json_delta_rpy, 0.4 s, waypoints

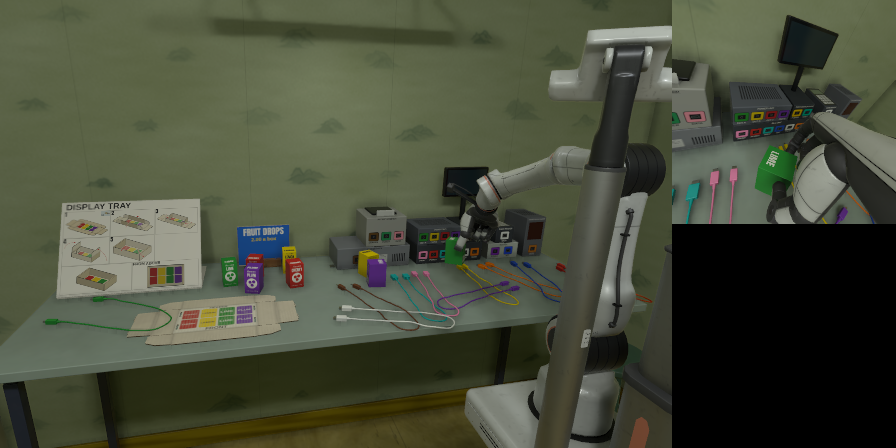R 622 -15 944, 21 24 -95, 77 -64 0, 25, tips 23 32 157, 24 95 156, 9 61 93, -14 58 83, -31 58 75. Base. Camera -563 670 1391, 94 -21 -27, -21 -98 1

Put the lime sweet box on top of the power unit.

{"arm": {"position": {"x": 0.4, "y": -0.1, "z": 72.2}, "rotation": {"roll": 0.1, "pitch": 0.1, "yaw": 0.1}, "grip": 0.08, "thumb": {"thumb_x": 0.8, "thumb_y": 6.6, "thumb_z": -1.7}, "index": {"index_x": 0.9, "index_y": -5.6, "index_z": -1.7}, "middle": {"middle_x": 0.0, "middle_y": 2.9, "middle_z": -4.3}, "ring": {"ring_x": -1.0, "ring_y": 2.6, "ring_z": -4.1}, "little": {"little_x": -0.3, "little_y": 1.7, "little_z": -2.7}}, "base": {"forward": 0.0, "left": 0.2, "turn_left": 0.0}}
